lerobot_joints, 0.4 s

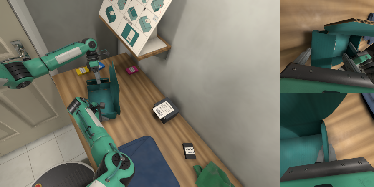R joints 47 -11 -102 65 19 -87 116, 491 141 24, 52 -24 -82, -39 -92 2, 9. L joints 25 27 -7 68 59 -102 -26, 583 360 99, -13 -52 -84, -40 -75 53, 99. Torso joints 831. Base. Camera 330 -204 803, 46 37 -81, 75 -64 13
{"right_j1.pos": 46.7, "right_j2.pos": -10.5, "right_j3.pos": -102.2, "right_j4.pos": 65.5, "right_j5.pos": 18.9, "right_j6.pos": -87.1, "right_j7.pos": 115.9, "right_grip.pos": 8, "left_j1.pos": 25.3, "left_j2.pos": 27.0, "left_j3.pos": -6.7, "left_j4.pos": 67.7, "left_j5.pos": 58.7, "left_j6.pos": -101.6, "left_j7.pos": -26.0, "left_grip.pos": 90, "t1.pos": 831.4, "forward.pos": 0.0, "left.pos": 0.0, "turn_left.pos": 0.0}

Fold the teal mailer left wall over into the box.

{"right_j1.pos": 46.6, "right_j2.pos": -10.9, "right_j3.pos": -103.8, "right_j4.pos": 65.1, "right_j5.pos": 17.2, "right_j6.pos": -86.4, "right_j7.pos": 115.9, "right_grip.pos": 0, "left_j1.pos": 30.6, "left_j2.pos": 26.4, "left_j3.pos": -8.3, "left_j4.pos": 51.8, "left_j5.pos": 74.1, "left_j6.pos": -108.4, "left_j7.pos": -32.5, "left_grip.pos": 85, "t1.pos": 828.3, "forward.pos": -0.1, "left.pos": -0.3, "turn_left.pos": -0.1}
